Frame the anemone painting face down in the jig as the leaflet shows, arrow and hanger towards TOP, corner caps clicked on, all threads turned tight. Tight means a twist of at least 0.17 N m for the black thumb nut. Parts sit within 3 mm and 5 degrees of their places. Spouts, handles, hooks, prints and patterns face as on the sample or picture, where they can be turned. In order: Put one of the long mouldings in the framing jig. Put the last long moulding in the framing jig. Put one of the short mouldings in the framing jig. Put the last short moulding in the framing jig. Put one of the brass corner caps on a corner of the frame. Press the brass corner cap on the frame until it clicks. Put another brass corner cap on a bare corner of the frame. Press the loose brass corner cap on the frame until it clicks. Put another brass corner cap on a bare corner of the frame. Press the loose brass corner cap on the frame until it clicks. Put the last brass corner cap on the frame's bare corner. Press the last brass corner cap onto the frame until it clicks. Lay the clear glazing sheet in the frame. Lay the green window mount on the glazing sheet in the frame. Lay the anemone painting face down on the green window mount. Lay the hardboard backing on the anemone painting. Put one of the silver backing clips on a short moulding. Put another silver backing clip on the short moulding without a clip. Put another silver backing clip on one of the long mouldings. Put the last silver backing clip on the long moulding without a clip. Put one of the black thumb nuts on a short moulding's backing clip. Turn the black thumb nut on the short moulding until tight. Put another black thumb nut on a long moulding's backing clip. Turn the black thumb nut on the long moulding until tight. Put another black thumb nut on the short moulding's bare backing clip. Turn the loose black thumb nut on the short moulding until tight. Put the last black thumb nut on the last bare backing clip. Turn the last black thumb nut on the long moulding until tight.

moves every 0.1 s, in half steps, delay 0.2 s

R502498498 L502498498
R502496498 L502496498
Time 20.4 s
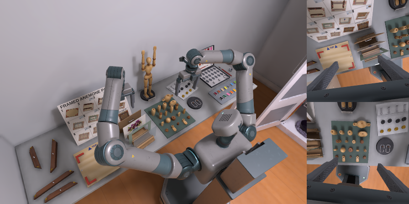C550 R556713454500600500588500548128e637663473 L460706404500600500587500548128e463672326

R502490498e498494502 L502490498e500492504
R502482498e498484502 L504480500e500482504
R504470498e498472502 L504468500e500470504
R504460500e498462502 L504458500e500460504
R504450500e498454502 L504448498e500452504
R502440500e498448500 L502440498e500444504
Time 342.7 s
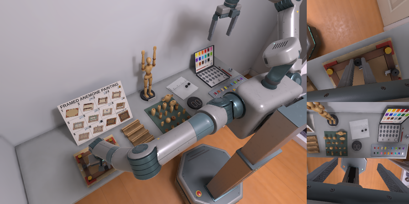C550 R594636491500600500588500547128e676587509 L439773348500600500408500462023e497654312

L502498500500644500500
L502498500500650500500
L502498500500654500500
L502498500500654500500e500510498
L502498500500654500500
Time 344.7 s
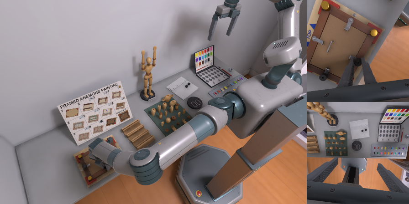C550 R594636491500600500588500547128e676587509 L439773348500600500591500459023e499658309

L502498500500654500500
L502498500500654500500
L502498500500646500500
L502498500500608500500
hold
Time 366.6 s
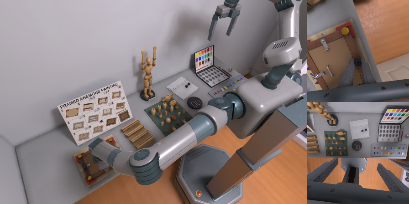C550 R594636491500600500588500547128e676587509 L439773348500600500538500408023e499659309

hold
hold
hold
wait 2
L502472500
L504444504500498500500e517492481
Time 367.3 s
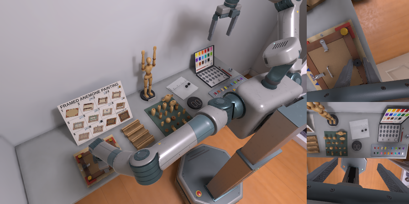C550 R594636491500600500588500547128e676587509 L439774348500600500537500407034e499659309

L518414523500492500500e526486472
L539398545500486500503e528484470
L557394568500478500500
L568400583500474500500
L579422598500472500500
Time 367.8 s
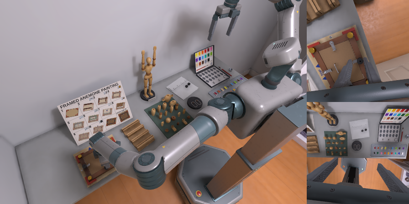C550 R594636491501600500588500547128e676587509 L442761352500600500541500409037e502657305

L586444609500472500500
L594468615500472500500
L595484621500472500500e467516534
L597494622500472498500
L597496624502474498500
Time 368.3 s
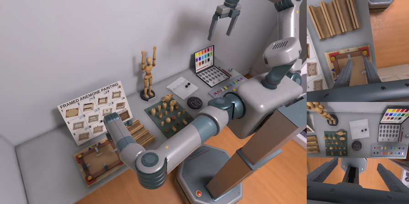C550 R594636491501600500588500547128e676587509 L457749372499600500557500418037e503654305

L597498622502474498500
L597498622502474500500
L599498622500472500500
L599498624500472500500
L599498624500472498500
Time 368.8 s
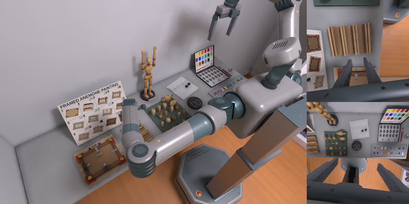C550 R594636491501600500588500547128e676587509 L475748397500600500571500429037e494659315

L597498624502472498500
L597498622502474498500
L597498622500474500500e447546640
L597498622500474500500e454546653
L597496624500472500500e462542662
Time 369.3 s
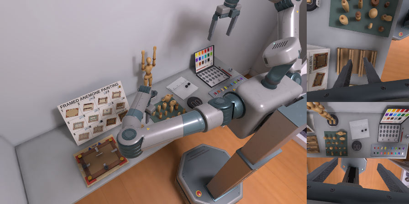C550 R594636491501600500588500547128e676587509 L494749421500600500582500443037e482667335

L599496622500472500500e471540666
L599496622502472500500e483540669
L599498622502474500500e493538670
L597498622500474500500e503532673
L597498624500474500500
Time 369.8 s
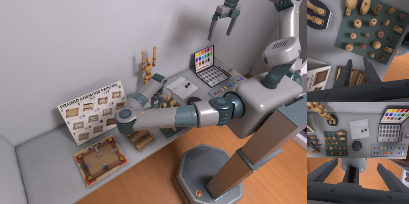C550 R594636491501600500588500547128e676587508 L512748445500600500591500459037e475675366

L597498624500472500500
L599498624502472500500
L597496622502472500500
L599496622502474500500
L597496622502474500500
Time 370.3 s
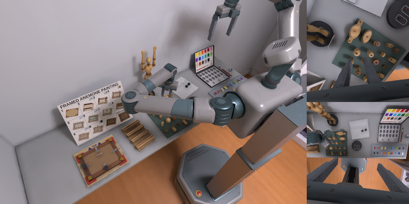C550 R594636491501600500588500547128e676587508 L530749470500600499597500477037e477681400

L599498622502474500500e571512646
L599498622502474500500
L597498622502474500500
L597500622502472500500
L595506621502472500500
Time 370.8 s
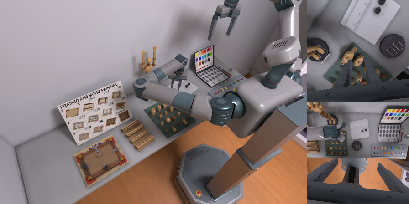C550 R594636491500600500588500547128e676587508 L548748494500600500600500495037e489685430

L595516619502472500500
L592536615502472500500
L586558607502472500500e606532586
L577580596502472500500e603540572
L568592585502474500500e598544559
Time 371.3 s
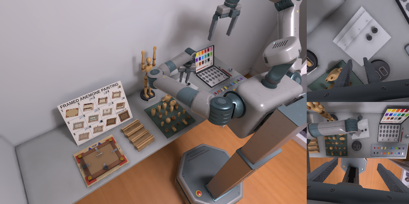C550 R595636491500600500588500547128e676587508 L566752518500600499599500514037e508687453

L553586568502478500500
L540570551502484500500
L522546530502490500500
L511524515
hold
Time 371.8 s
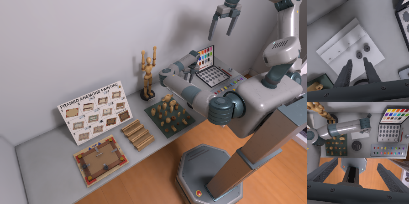C550 R595636491500600500588500547128e676587508 L578767533500600499596500529037e526695465

hold
hold
L500498498
hold
hold
L498498496
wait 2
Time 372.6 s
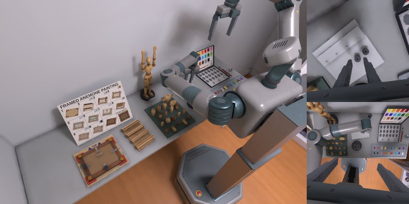C550 R595636491500600500588500547128e676587508 L579770534500600499595500530037e528696466

hold
hold
L500520496
L500540496
L500554496
L500548498
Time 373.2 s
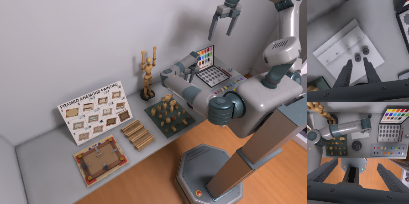C550 R595636491500600499588500547128e676587508 L579770534500600500595500530037e528697466

L500532498
L500518498
hold
L500500498
hold
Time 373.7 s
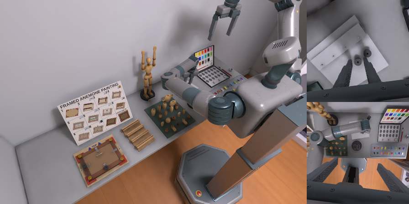C550 R595636491500600499588500547128e676587508 L579778534500600499595500530037e530701465

L500498498502500500464
hold
hold
hold
hold
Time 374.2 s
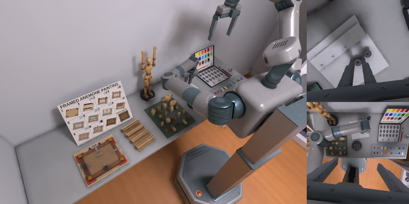C550 R595636491500600500588500547128e676587508 L579779534500600500595500530023e530702465

hold
L500472498
L498446496500498500500
L489414485500490500500
L478396470498480500500e457450491
L463390453498468500500e438446477
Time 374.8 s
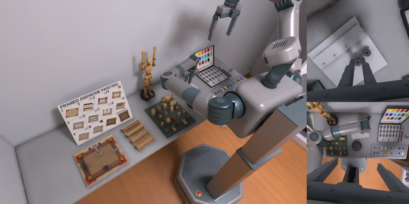C550 R595636491500600499588500547128e676587508 L578774534500600501595500531023e529700465

L448390440498458500500e428452467
L441398427498450500500e421460454
L436406421498448500500e420468446
L430422415498448500500e418474438
L427436410498448500500e417478430
